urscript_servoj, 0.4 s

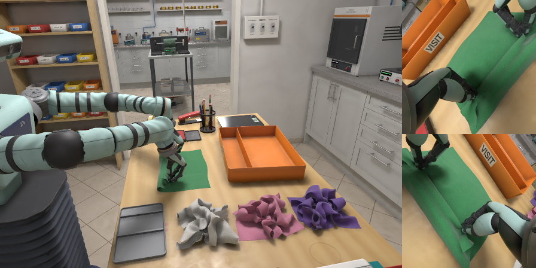R joints 101 39 -90 68 -106 76 -159, 609 -78 927, -37 0 -93, 91 17 -37, 0, tips 12 36 105, 18 42 106, 2 41 107. L joints 85 36 -60 67 102 -97 68, 614 89 926, -37 0 -93, -91 17 37, 0, tips 11 -38 104, 18 -37 104, 3 -39 105. Torso joints 214. Base. Camera 625 -868 1448, 11 90 -41, 99 -13 -3
servoj([1.7687, 0.6834, -1.5788, 1.1940, -1.8457, 1.3208, -2.7802]) # right
rq_move(255) # right
set_thumb([0.012, 0.036, 0.105]) # right
set_index([0.018, 0.042, 0.106]) # right
set_middle([0.002, 0.041, 0.107]) # right
servoj([1.4855, 0.6199, -1.0391, 1.1712, 1.7779, -1.7013, 1.1886]) # left
rq_move(255) # left
set_thumb([0.011, -0.038, 0.104]) # left
set_index([0.018, -0.037, 0.104]) # left
set_middle([0.003, -0.039, 0.105]) # left
set_torso([0.214])
set_base([0.000, 0.000, 0.0000])

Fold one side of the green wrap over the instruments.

servoj([1.7687, 0.6737, -1.5784, 1.1704, -1.8405, 1.3231, -2.7966]) # right
rq_move(199) # right
set_thumb([0.013, 0.024, 0.104]) # right
set_index([0.018, 0.056, 0.105]) # right
set_middle([0.003, 0.055, 0.105]) # right
servoj([1.4901, 0.6109, -1.0370, 1.1485, 1.7767, -1.6998, 1.1747]) # left
rq_move(203) # left
set_thumb([0.013, -0.024, 0.104]) # left
set_index([0.019, -0.053, 0.106]) # left
set_middle([0.003, -0.053, 0.105]) # left
